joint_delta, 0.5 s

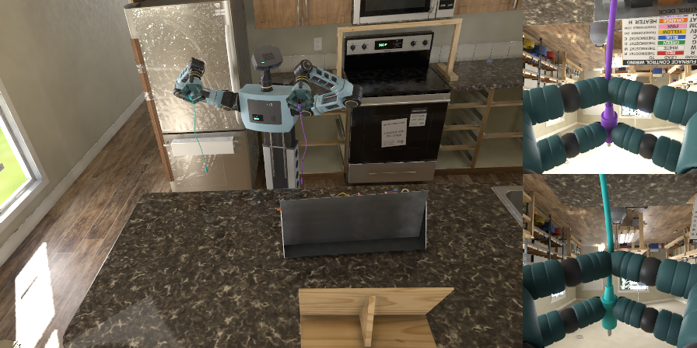R joints 138 70 -85 117 -84 81 128, 461 -234 485, 79 21 -58, -26 97 0, 0, tips 19 -4 108, 19 6 108, -19 9 107, -19 -10 107. L joints 146 70 -94 118 84 -93 -36, 461 305 482, 81 13 -57, -17 99 -1, 0, tips 19 4 107, 19 -6 108, -19 -9 108, -19 9 107. Torso joints 764. Base. Camera 1922 736 1146, -77 -34 -54, -35 93 -8

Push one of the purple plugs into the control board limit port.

R499500500499500500499501t500512489i500481480m500482484r500518484 L499499500499500500500500t500487489i500519482m500518483r500483484 B506502500
